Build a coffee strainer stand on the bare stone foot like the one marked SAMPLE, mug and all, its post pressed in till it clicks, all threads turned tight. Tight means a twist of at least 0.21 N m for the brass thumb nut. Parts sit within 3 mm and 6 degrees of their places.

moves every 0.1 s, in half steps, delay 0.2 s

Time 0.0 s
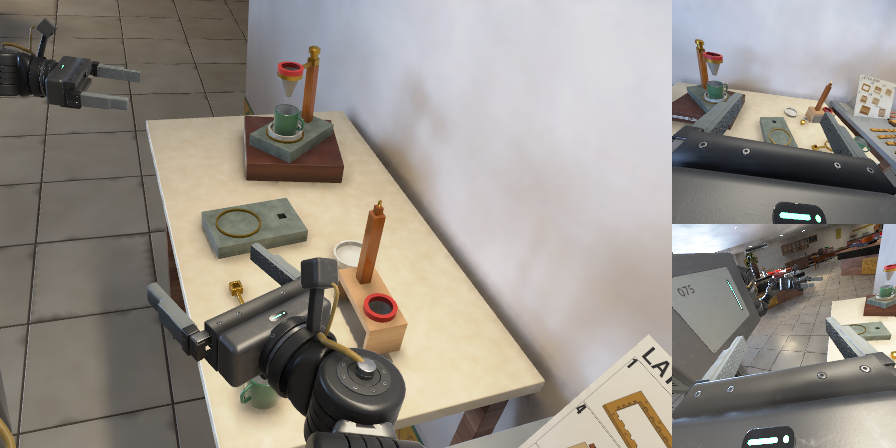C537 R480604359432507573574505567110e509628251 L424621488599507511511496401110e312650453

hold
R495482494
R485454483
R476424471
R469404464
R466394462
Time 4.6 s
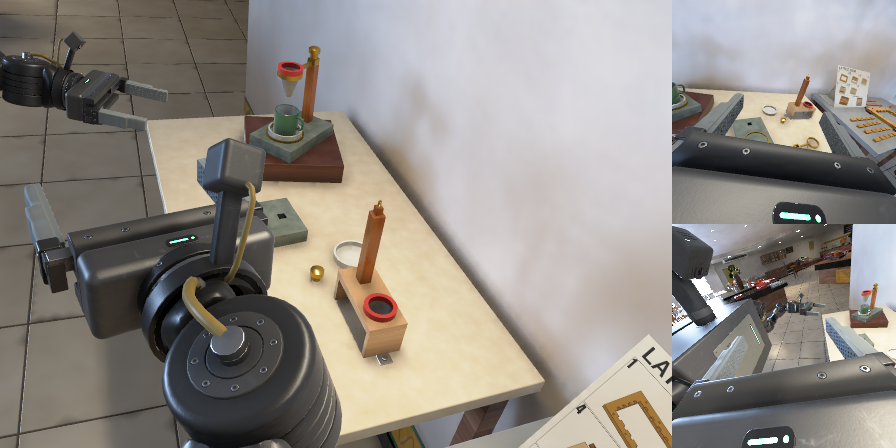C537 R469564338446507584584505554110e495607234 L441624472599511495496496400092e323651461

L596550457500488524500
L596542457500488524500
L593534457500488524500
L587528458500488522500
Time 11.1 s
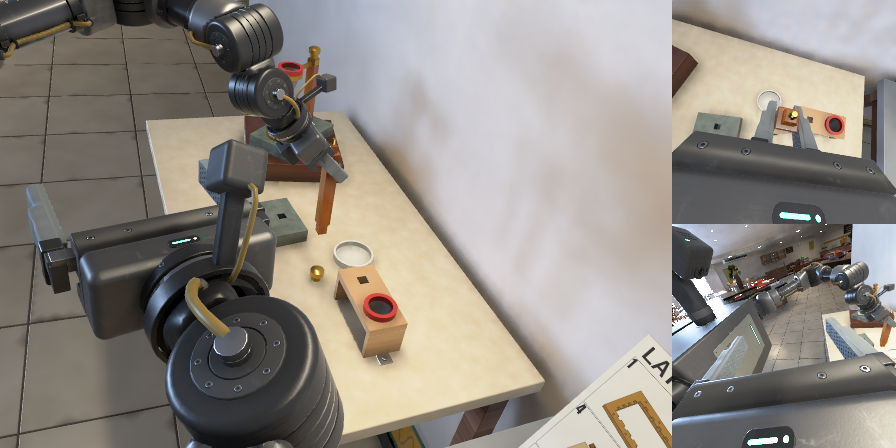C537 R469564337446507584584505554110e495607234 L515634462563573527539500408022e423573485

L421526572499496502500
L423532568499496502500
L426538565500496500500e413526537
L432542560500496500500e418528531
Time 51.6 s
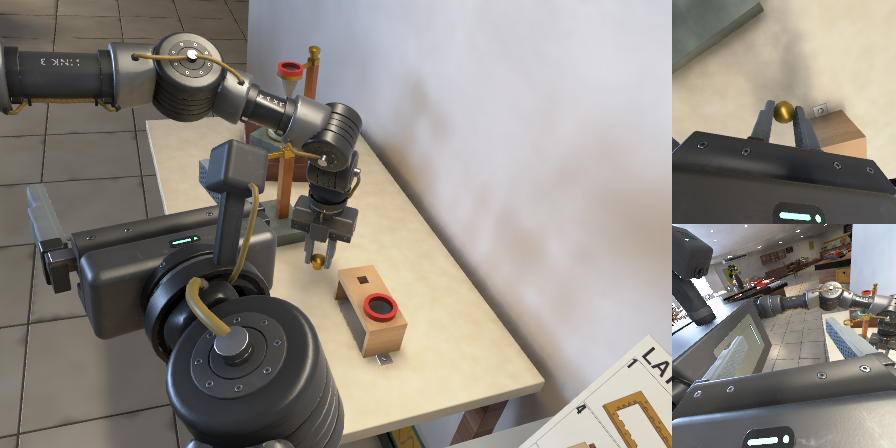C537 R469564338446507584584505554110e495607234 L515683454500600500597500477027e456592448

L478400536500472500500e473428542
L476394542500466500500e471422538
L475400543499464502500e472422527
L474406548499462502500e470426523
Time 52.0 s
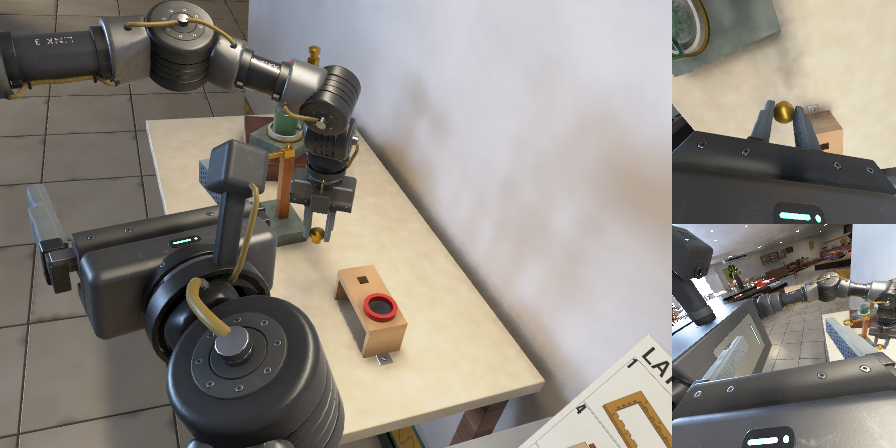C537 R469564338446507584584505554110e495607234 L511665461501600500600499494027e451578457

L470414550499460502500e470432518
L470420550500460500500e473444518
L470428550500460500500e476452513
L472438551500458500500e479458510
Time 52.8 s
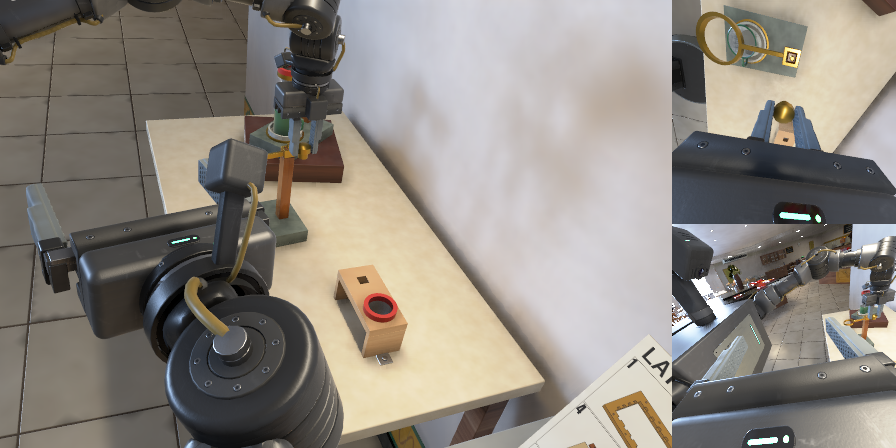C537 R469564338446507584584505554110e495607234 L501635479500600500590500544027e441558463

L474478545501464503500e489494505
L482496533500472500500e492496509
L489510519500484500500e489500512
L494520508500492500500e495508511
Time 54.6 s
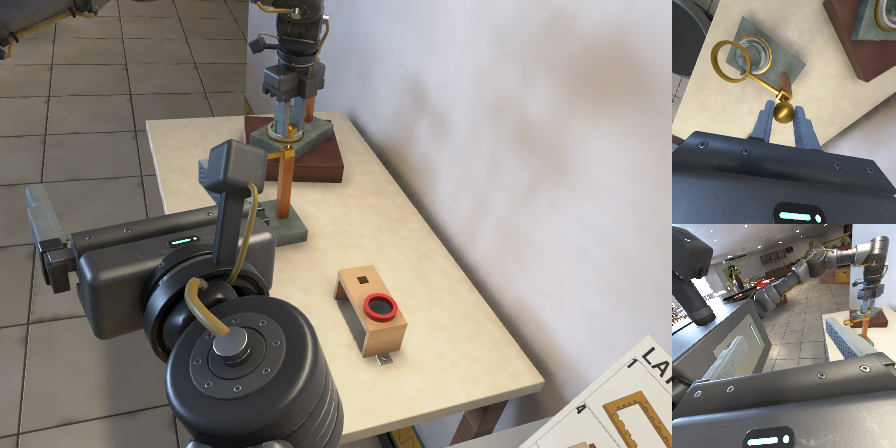C537 R469564338446507584584505554110e495607234 L495637491500600500569500573027e437559468

L500512500
L498512499
hold
L500502500
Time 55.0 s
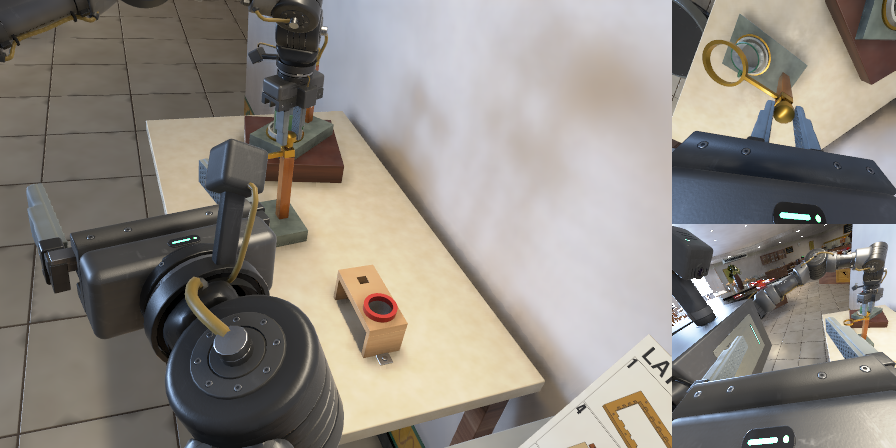C537 R469564337446507584584505554110e495607234 L495640492500600500569500573027e437561469

hold
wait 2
L500502500500508500500
L500502500500542500500
L500504500500580500500
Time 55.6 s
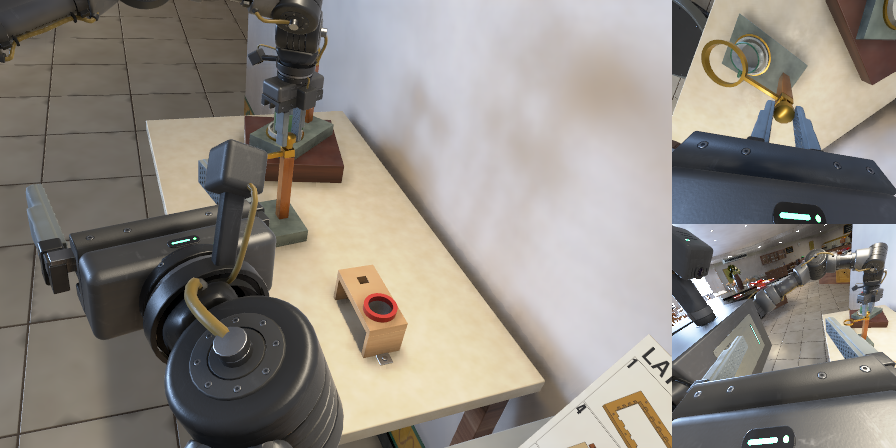C537 R469564337446507584584505554110e495607234 L495640491500600500570500572027e437561469

L500504500500604500500
L500504500500610500500e498496499
L500504500500608500500e501506503
L500504500498608499500
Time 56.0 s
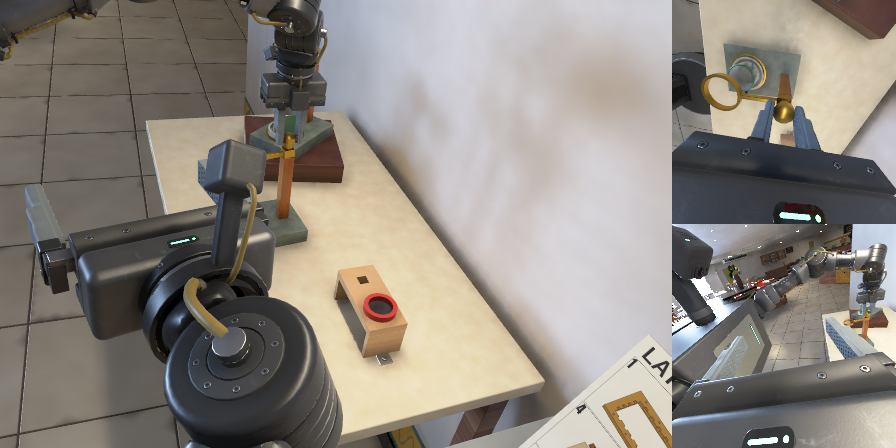C537 R469564337446507584584505554110e495607234 L495640491500600500598500518027e437558468

L500504500498610499500e501504503
L500504500500610500500
L500504500500608500500e499502502
L500504500498610499500e501504503
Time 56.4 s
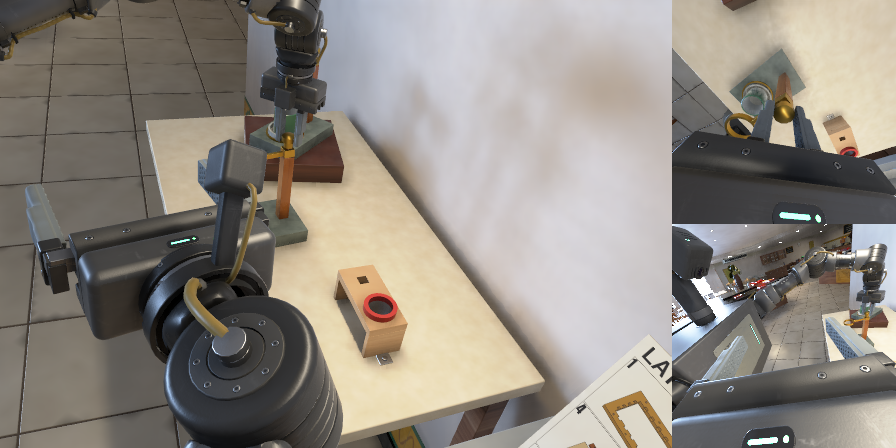C537 R469564337446507584584505554110e495607234 L495640491500600500584500446027e437559468

L500504500498610499500
L500504500500610500500e499502502
L500504500500608500500e502504501
L500504500499608502500e503508499
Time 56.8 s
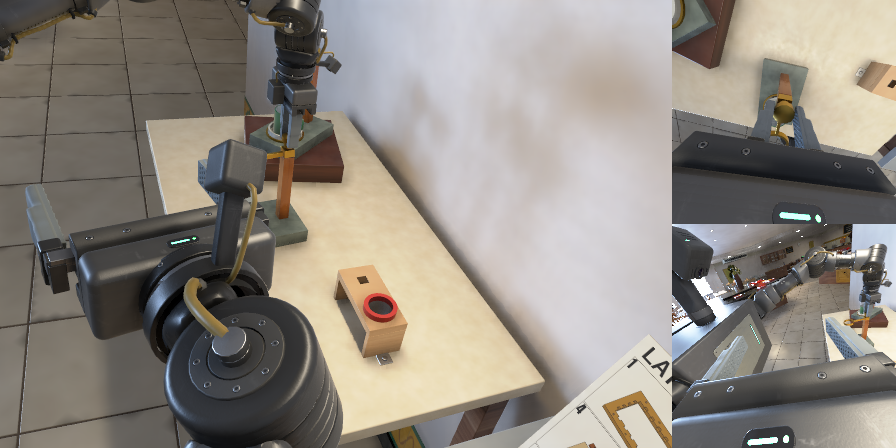C537 R469564337446507584584505554110e495607234 L495640491500600500524500403027e436558468

L500504500500608500500e502504501
L499502502498610499500
L499504502497608501500e500502500
L500504500500610500500e503504499
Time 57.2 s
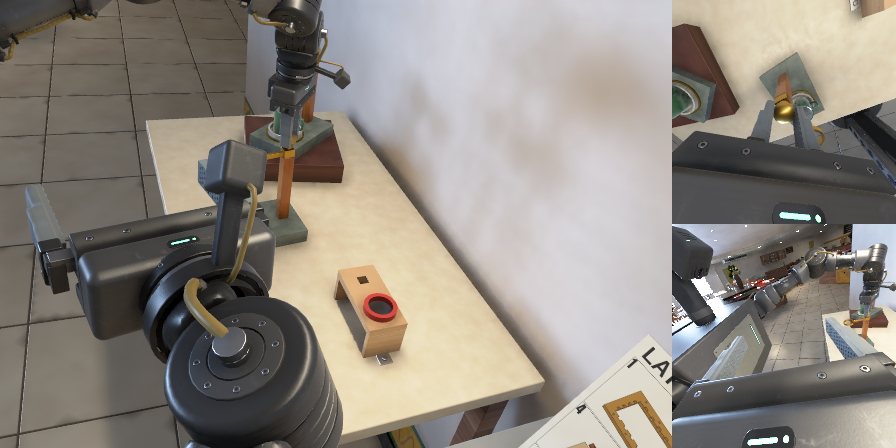C537 R469564337446507584584505554110e495607234 L495640491500600500452500412027e436559469

L500502500500608500500
L499502502500602500500
L499502502500566500500
L500502500500528500500
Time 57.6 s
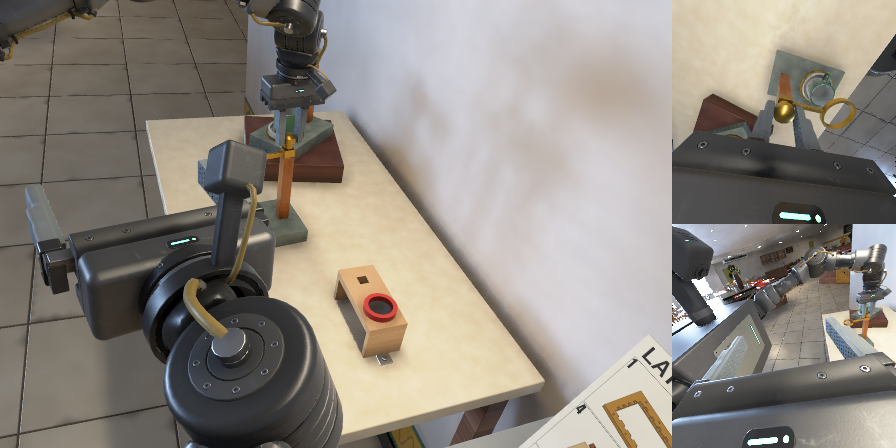C537 R469564337446507584584505554110e495607234 L495640491500600500406500467027e436557468

hold
hold
L499502502
L500500500500500500500
hold
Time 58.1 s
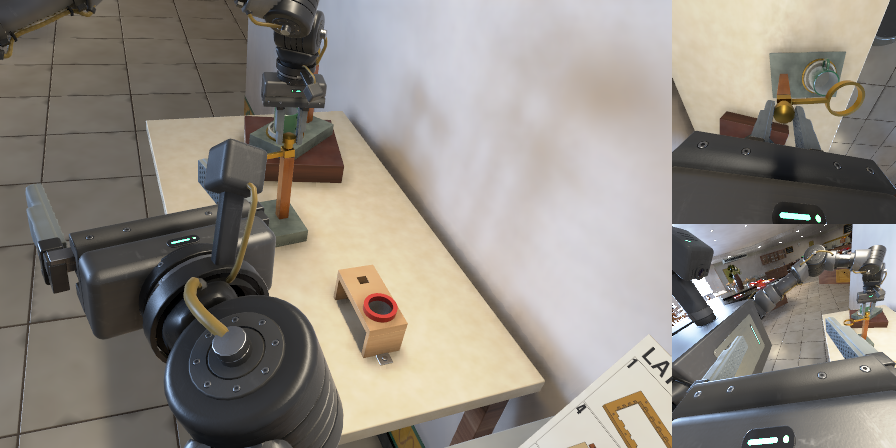C537 R469564337446507584584505554110e495607234 L495640491500600500402500480027e436557468

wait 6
L500500500500500500510
L500500500500500500509
hold
hold
L500500500500490500500
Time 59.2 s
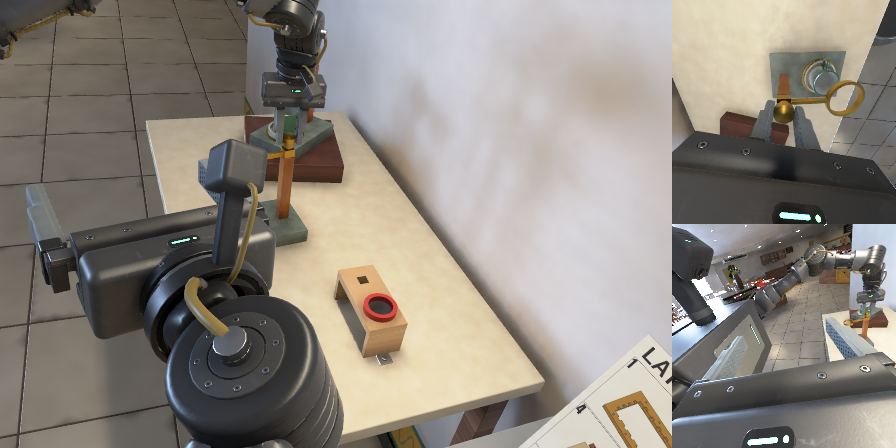C537 R469564338446507584584505554110e495607234 L495640491500600500402500480036e436557468

L500502500500452500500
L499502502500412500500
L500502500500392500500
L500502500500388500500
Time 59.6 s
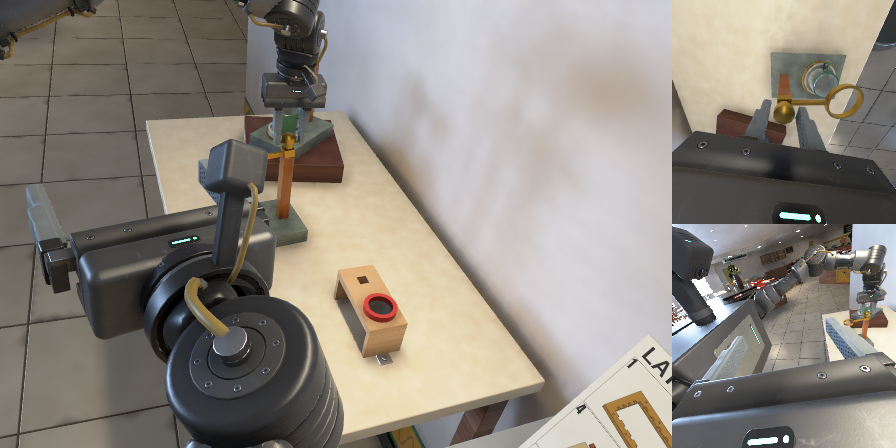C537 R469564337446507584584505554110e495607234 L495640491500600500408500460036e436558468

L500500500500388500500
L498500499500388500500
L498500499500388500500e504506501
L500500500499388502500
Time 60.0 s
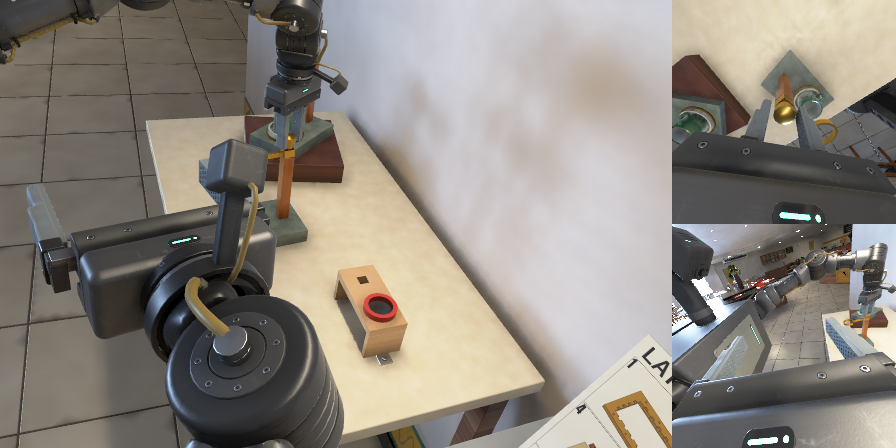C537 R469564338446507584584505554110e495607234 L495641492500600500462500407036e437563470

L500498500500390500500e501496498
L500500500500388500500e497496501
L500500500500388500500
L500500500500388500500e500502500
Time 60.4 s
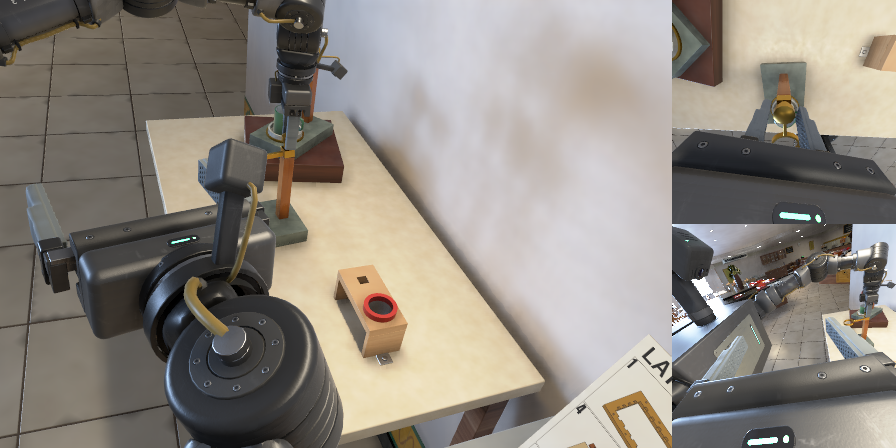C537 R469564338446507584584505554110e495607234 L495641491500600499537500407036e437563469

L500500500500388500500e500496500
L498498499502388501500e498492499
L498500499500388500500e502500501
L500500500500388500500e499502502
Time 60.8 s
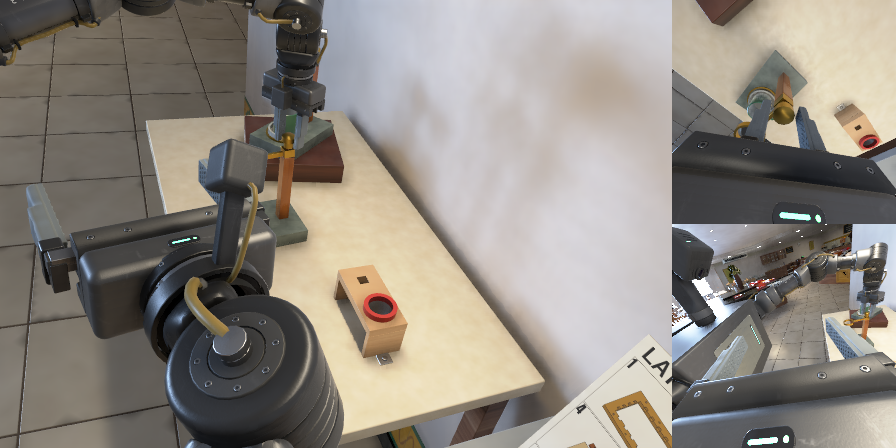C537 R469564338446507584584505554110e495607234 L495641492500600499592500460036e437563469

L499500502500388500500e500498500
L500500500500388500500e500498500
L500500500500388500500e500500500
L498500499500388500500e503502499
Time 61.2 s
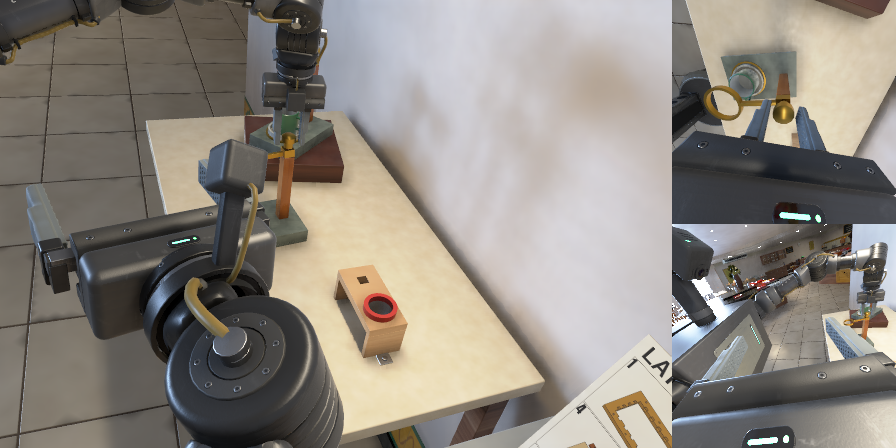C537 R469564338446507584584505554110e495607234 L495641492500600500594500535036e437563470

L498500499500388500500e503500499
L500500500500388500500e504500498
L500500500500388500500e504500498
L500500500500388500500e504502498
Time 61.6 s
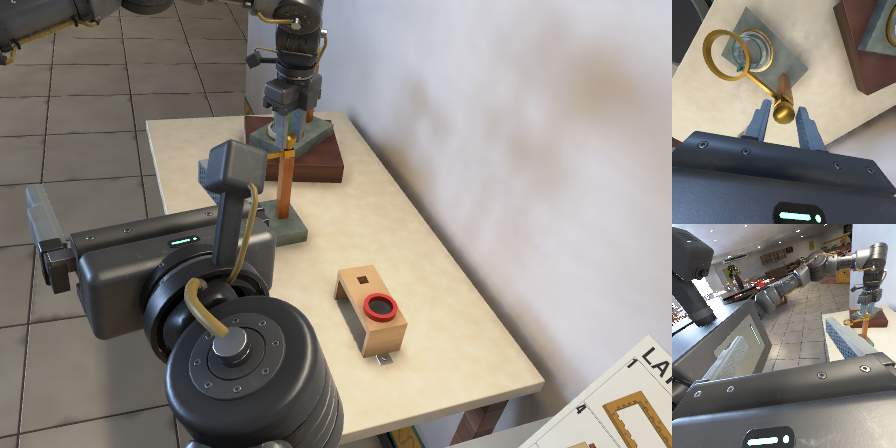C537 R469564338446507584584505554110e495607234 L495641491500600500542500591036e437563469

L500500500500388500500e501498498
L500500500500388500500e501498498
L498500499500388500500
L498500499500398500500e499500502
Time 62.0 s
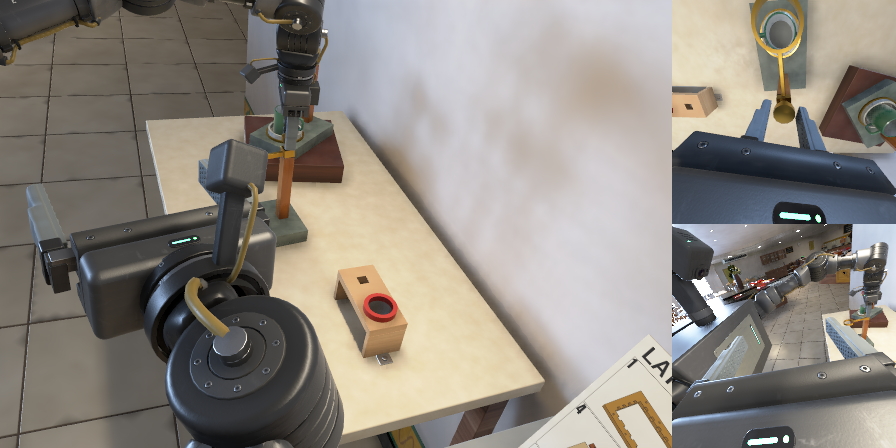C537 R469564338446507584584505554110e495607234 L495641492500600500467500594036e437563469

L499500502500436500500
L499498502500474500500
hold
L500500500500500500480
